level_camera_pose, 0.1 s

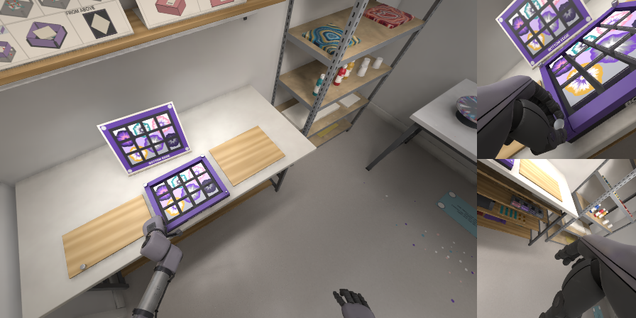R 323 774 -83, 16 99 -3, 3 3 100, 96, tips 15 -12 123, 26 105 124, 5 106 125, -16 106 122, -40 102 103. L -326 899 208, -4 100 3, 54 4 -84, 12, tips 15 -35 124, 22 -63 125, 5 -60 124, -12 -43 56, -28 -40 51. Base. Camera 956, 0 85 53, 100 0 0
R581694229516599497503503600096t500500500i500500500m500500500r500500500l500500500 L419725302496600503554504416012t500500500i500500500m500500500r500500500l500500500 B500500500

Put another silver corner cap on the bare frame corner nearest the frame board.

L419725302496600503554504416000t500492498i499504500m500503499l500501501
